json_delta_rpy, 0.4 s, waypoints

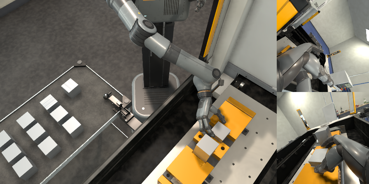R 664 208 1027, 67 56 -49, 68 -73 9, 77, tips 16 1 123, 28 93 124, 6 96 125, -13 41 63. L 335 65 1457, 85 -53 6, -52 -82 21, 96, tips 17 13 122, 29 -106 124, 6 -107 125, -18 -107 121. Camera 1063 -92 1987, -53 -3 -85, 2 100 -5

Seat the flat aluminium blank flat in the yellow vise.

{"right": {"position": {"x": -12.1, "y": -11.3, "z": 36.1}, "rotation": {"roll": 0.1, "pitch": -0.1, "yaw": 0.1}, "grip": 0.79, "thumb": {"thumb_x": 0.0, "thumb_y": -1.3, "thumb_z": 0.4}, "index": {"index_x": -0.1, "index_y": 0.4, "index_z": 0.1}, "middle": {"middle_x": 0.0, "middle_y": -1.8, "middle_z": 0.1}, "ring": {"ring_x": -0.1, "ring_y": -0.6, "ring_z": 3.1}}, "left": {"position": {"x": -0.2, "y": -0.2, "z": 0.2}}}
